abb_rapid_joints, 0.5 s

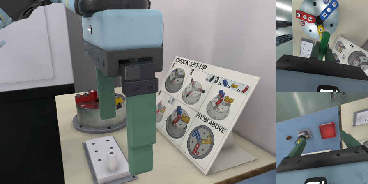R joints 4 113 16 125 -66 85 -142, 312 -388 300, 0 0 -100, 0 100 0, 110. L joints 137 40 -127 104 -65 74 145, 449 230 261, 1 -1 -100, 100 7 0, 17. Torso joints 509. Base. Camera 255 -598 413, 34 89 -31, 93 -36 -2
T_ROB_R: MoveAbsJ [3.9,112.9,15.7,125.0,-66.0,84.5,-141.9], vmax, fine, tool0;
T_ROB_R: g_MoveTo 110.0;
T_ROB_L: MoveAbsJ [136.5,39.8,-126.7,103.5,-64.7,73.6,145.1], vmax, fine, tool0;
T_ROB_L: g_MoveTo 17.4;
Set_torso [509.5];
Set_base [0.0,0.0,0.0];

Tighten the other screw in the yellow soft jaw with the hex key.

T_ROB_R: MoveAbsJ [4.3,112.7,15.7,125.0,-66.0,84.8,-141.9], vmax, fine, tool0;
T_ROB_L: MoveAbsJ [136.9,39.5,-127.9,104.0,-64.8,72.3,150.9], vmax, fine, tool0;
T_ROB_L: g_MoveTo 0.0;
Set_base [0.0,0.1,0.0];
